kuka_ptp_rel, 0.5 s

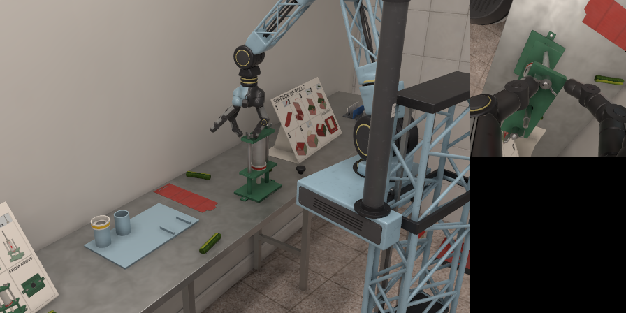R joints 17 19 26 121 -12 42 -21, 586 54 1045, 0 1 -100, 79 62 1, 32, tips 0 -24 176, 30 124 157, 0 32 178, -30 124 157. Torso joints 537. Base. Camera -696 1162 1729, 70 -57 -42, -64 -77 -1

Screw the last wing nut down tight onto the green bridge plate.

PTP_REL {A1 0.02, A2 0.04, A3 0.03, A4 -0.01, A5 0.16, A6 -0.12, A7 0.14}
GRIP(0.0)
SET_thumb({thumb_x 0.0, thumb_y 15.8, thumb_z -6.9})
SET_index({index_x 0.0, index_y -6.6, index_z 6.1})
SET_middle({middle_x 0.0, middle_y -27.3, middle_z -9.8})
SET_ring({ring_x 0.0, ring_y -7.7, ring_z 6.1})
